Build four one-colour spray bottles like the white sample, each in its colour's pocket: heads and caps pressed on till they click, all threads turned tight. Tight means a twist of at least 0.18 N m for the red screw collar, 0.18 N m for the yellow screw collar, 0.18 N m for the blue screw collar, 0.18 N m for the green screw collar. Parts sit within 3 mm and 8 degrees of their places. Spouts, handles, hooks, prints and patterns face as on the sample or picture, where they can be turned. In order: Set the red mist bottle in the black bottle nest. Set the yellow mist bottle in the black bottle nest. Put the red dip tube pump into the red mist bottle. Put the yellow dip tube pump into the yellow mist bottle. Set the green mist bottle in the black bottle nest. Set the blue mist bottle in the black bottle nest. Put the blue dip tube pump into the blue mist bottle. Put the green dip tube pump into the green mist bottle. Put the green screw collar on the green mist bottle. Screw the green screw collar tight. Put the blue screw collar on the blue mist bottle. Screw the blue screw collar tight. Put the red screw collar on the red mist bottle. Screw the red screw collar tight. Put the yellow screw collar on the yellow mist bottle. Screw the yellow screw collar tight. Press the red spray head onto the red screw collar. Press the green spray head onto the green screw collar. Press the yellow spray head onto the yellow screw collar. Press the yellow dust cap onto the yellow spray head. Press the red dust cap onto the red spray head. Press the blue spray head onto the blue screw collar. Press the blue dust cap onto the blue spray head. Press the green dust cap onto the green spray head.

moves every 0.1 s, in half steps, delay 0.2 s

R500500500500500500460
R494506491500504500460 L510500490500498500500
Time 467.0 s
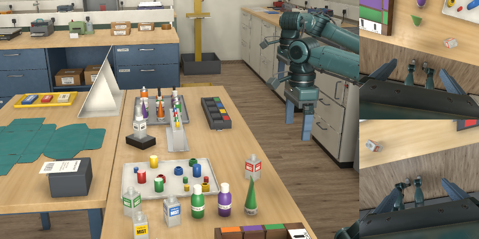C520 R592595588500600500491500600110e633552650 L578601500500600499490501599110e631559449

R484514474500512500460 L525502471500494500500
R469528451500524500468 L546504442500488500500
R453540428500536500500 L566506417500482500500
R442550413500544500500 L579506402500480500500
R439552406500548500500 L583508399500480500500
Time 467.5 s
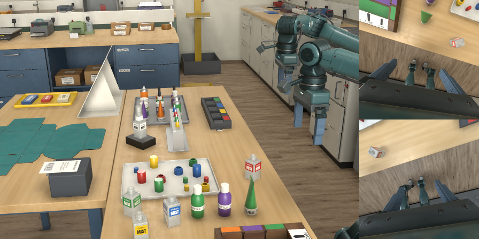C520 R587599581500600500503500600074e629552646 L585602492499600499484501599110e635559442

R439554406500548500500e447508402 L584508398501478498500
R438554405500548500500 L586508399501478498500
R438554405499548502500 L584508398498478499500
R438554405499548502500 L584508398498478499500
R440554409499546502500 L584506398500478497500
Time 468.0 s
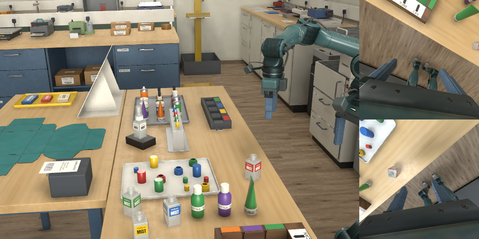C520 R571613557501600500544499590064e615554621 L607604466499600500465499594110e659564418

R442554413502546501500 L584506398500478497500
R455554432500536503500 L584508398498480499500
R473552462499520502500 L582510401500480500500
R488536486499508502500 L567518422500484500500
R495516497 L539532454498490499500
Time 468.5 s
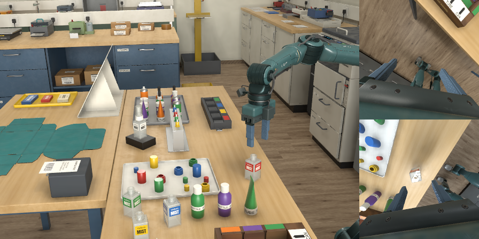C520 R558627536500600501574499568064e609565591 L629607440499600500448500585110e690573408

L517532480
L505518493500498497500
hold
hold
hold
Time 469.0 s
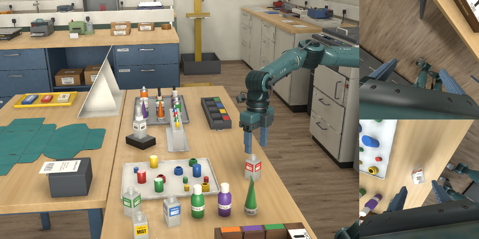C520 R557631535500600500575500566064e609568588 L637612431500600500442500582110e705578408

R495518504500498500500
R493538507
R494556505500498500500
R498562503500498500500
R499554502
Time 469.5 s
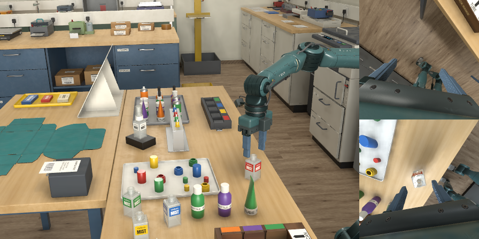C520 R556636536500600500574500567064e609570588 L637612431500600500442500582110e705578408

R500538500
R500520500
hold
hold
hold
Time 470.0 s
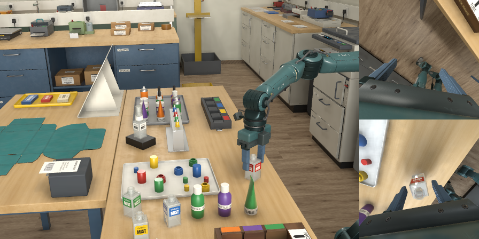C520 R556646536500600500574500568064e609577587 L637612431500600500442500582110e705578408

R500498500500500500460
R500498500500500500460
R500500500500500500460
R500500500500500500460
R500500500500500500460
R500500500500500500490
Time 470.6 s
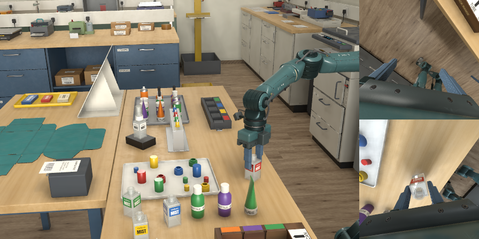C520 R556646536500600500574500568039e609577588 L637612431500600500442500582110e705578408

R500500500500500500490
R500500500500500500490
R500488500
R502468501
R515440503
R539416508
R562404512e506422561
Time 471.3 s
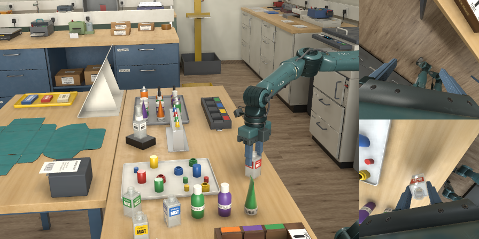C520 R556642536500600500574500568037e609575588 L637612431500600500442500582110e705578408

R576404517
R581406518
R583406517
R583406517
R582408516
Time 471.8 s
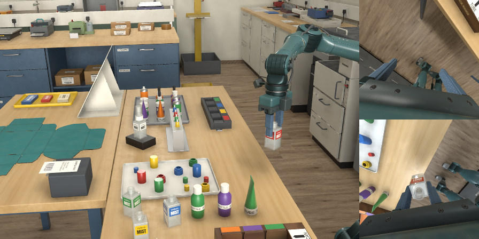C520 R573617540499600500574501568037e611557603 L637612431500600500442500582110e705578408

R568432514
R549474510e517474522
R528502505
hold
hold
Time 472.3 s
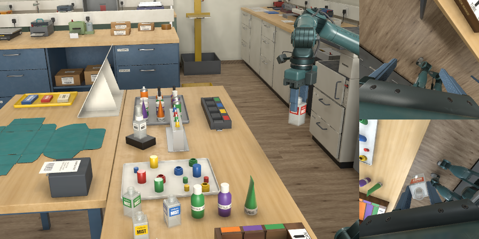C520 R590602543500600500574500567037e617545613 L637612431500600500442500582110e705578408

hold
B502499497
B509497490
R499502502 B520494479
L497500500500500500500 B531490467
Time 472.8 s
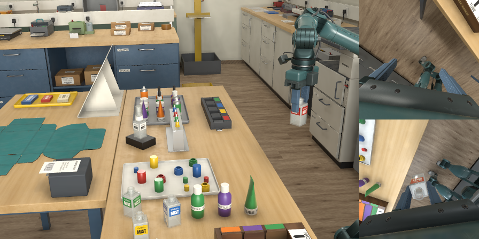C520 R591602544500600500574500567037e617545614 L636612431500600500443500582110e704578408

B540487457
B548483448
B555480440
B560478434
B562477431
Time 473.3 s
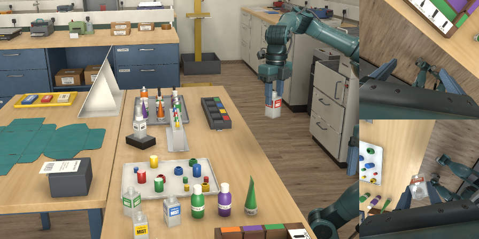C520 R572602566500600500583500556037e609545629 L601612447500600500455500589110e671578413

B564476428
B565476428
B564477430
L499500502 B560478434
B554480440
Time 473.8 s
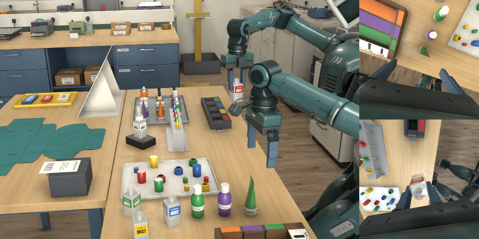C520 R548602610500600500595500532037e601545661 L546612488500600500479500598110e606578436

B548483446
B540486455
B532489465
B522493476
B511497488
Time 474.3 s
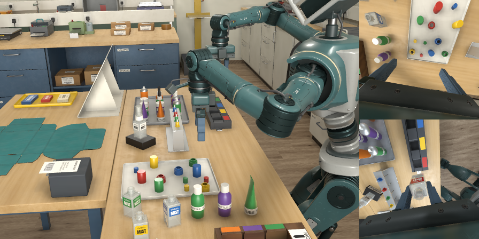C520 R538602649500600500599500512037e600545692 L510612531500600500500500600110e552578472

hold
hold
hold
hold
R500504500
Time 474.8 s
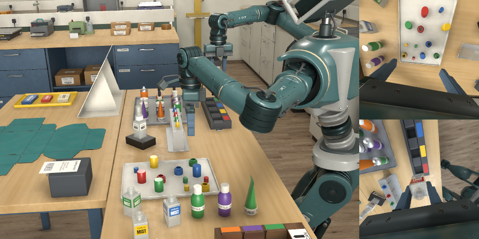C520 R538602653500600500599500510037e600545694 L507612535500600500502500600110e548578476

R500518500
R501540498500502500500
R501572498
R500594497500502500500
R500606497500504500500
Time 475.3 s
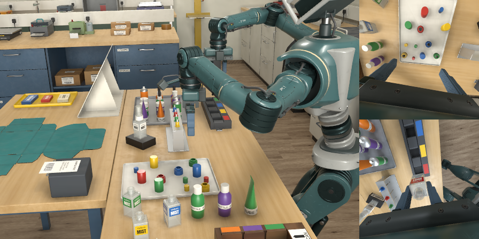C520 R538608653500600500600500509037e600547695 L507612535500600500502500600110e548578476

R500604497e483540503
R501584498502502501500
R501556498
R501528498
hold
